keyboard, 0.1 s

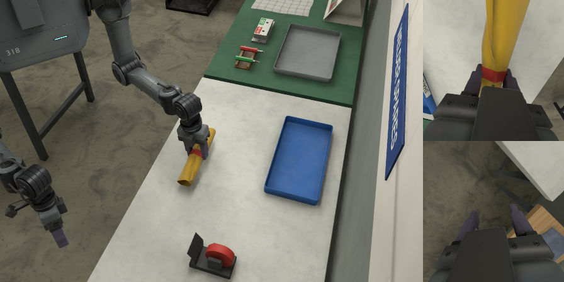R -449 1060 618, 10 98 -18, 48 -21 -85, 67. L -54 1057 925, 12 99 -5, -93 12 34, 44. Base. Camera 1976, 0 73 68, 100 1 0

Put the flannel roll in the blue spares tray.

L> d23 r1 w2 x9
